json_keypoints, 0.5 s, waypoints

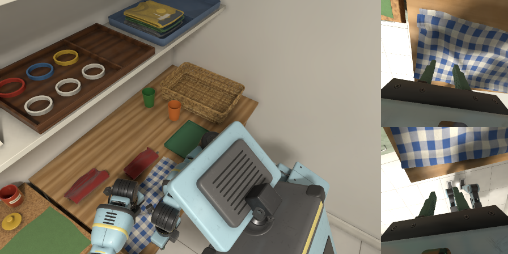R 374 126 879, -1 -1 -100, 3 -100 0, 42. L 539 134 874, 0 0 -100, -5 -100 0, 42. Base. Camera 172 386 1867, 34 -58 -74, -82 -56 7
{"right": {"points": [375.1, 127.1, 999.2, 373.1, 157.3, 879.0, 375.2, 95.6, 879.3]}, "left": {"points": [539.2, 133.5, 994.3, 537.2, 103.2, 874.2, 540.6, 165.0, 874.4]}, "base": [0.0, 0.0, 0.000]}

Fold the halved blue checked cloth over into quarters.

{"right": {"points": [370.2, 141.9, 992.7, 369.5, 173.2, 872.8, 369.4, 111.4, 872.6]}, "left": {"points": [535.1, 130.3, 991.3, 534.9, 99.9, 871.2, 534.5, 161.8, 871.4]}}
